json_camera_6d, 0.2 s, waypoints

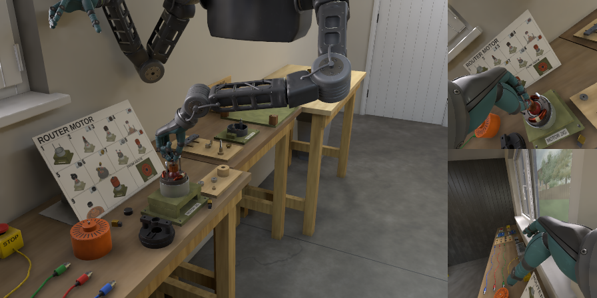R -411 -351 1177, 20 89 -40, -82 -7 -56, 96, tips 15 -12 123, 21 106 124, 4 106 125, -13 107 122. L -154 23 1270, 0 92 40, 89 18 -43, 3, tips 15 -38 124, 24 -56 125, 6 -56 125, -10 -40 66. Base. Camera 1548, -1 -92 -40
{"right": {"position": [-0.411, -0.351, 1.177], "rotation": [0.531, -0.441, -0.724, -0.824, -0.068, -0.563], "gripper": 0.096, "thumb": [0.015, -0.012, 0.123], "index": [0.021, 0.106, 0.124], "middle": [0.004, 0.106, 0.125], "ring": [-0.013, 0.107, 0.122]}, "left": {"position": [-0.154, 0.023, 1.270], "rotation": [0.464, -0.353, 0.813, 0.886, 0.185, -0.426], "gripper": 0.003, "thumb": [0.015, -0.038, 0.124], "index": [0.024, -0.056, 0.125], "middle": [0.006, -0.056, 0.125], "ring": [-0.010, -0.040, 0.066]}, "base": [0.000, 0.000, 0.000]}

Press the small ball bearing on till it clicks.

{"right": {"position": [-0.411, -0.351, 1.177], "rotation": [0.530, -0.441, -0.724, -0.824, -0.068, -0.562], "gripper": 0.096, "thumb": [0.015, -0.012, 0.123], "index": [0.021, 0.106, 0.124], "middle": [0.004, 0.106, 0.125], "ring": [-0.013, 0.107, 0.122]}, "left": {"position": [-0.152, 0.032, 1.274], "rotation": [0.463, -0.357, 0.811, 0.886, 0.177, -0.428], "gripper": 0.003, "thumb": [0.015, -0.038, 0.125], "index": [0.024, -0.056, 0.125], "middle": [0.006, -0.055, 0.125], "ring": [-0.010, -0.040, 0.066]}, "base": [0.000, 0.000, 0.000]}
